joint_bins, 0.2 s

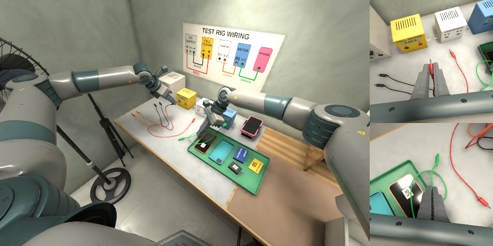R joints 87 2 -102 66 -63 66 -68, 616 152 893, -24 37 -90, 83 55 0, 2. L joints 87 64 -90 106 -105 55 23, 702 345 999, 53 -24 -81, -41 -91 0, 11. Torso joints 718. Base. Head 23 44. Camera 133 35 1448, 66 28 -69, 39 -92 0

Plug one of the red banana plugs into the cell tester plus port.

129 128 128 129 128 128 129 1 122 117 123 112 115 120 142 0 126 128 128 128 128 128
